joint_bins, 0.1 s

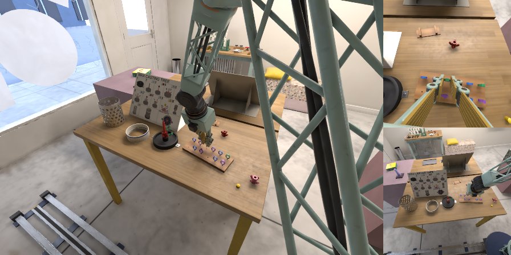R joints -20 30 120 -47 25 100, 733 148 75, 30 -22 -93, -60 -80 0, 21. Torso joints 56. Base. Camera 67 212 651, 80 1 -59, 2 -100 0

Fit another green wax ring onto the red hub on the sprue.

127 126 123 140 133 106 0 128 128 128 128
